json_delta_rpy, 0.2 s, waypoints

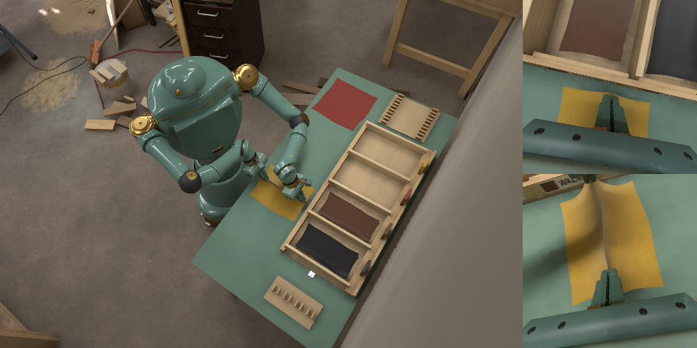R 403 118 857, 44 20 -87, 41 -91 0, 2. L 583 201 856, 38 17 -91, 41 -91 0, 2. Base. Camera 1124 -169 2396, -43 16 -89, 51 85 -9

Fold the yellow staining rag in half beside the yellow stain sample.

{"right": {"position": {"x": -0.4, "y": 0.2, "z": 17.5}, "rotation": {"roll": -0.1, "pitch": 0.0, "yaw": 0.0}, "grip": 0.01}, "left": {"position": {"x": -0.5, "y": 0.0, "z": 18.5}, "rotation": {"roll": 0.0, "pitch": 0.1, "yaw": 0.1}, "grip": 0.00}, "base": {"forward": -0.1, "left": -0.1, "turn_left": 0.0}}
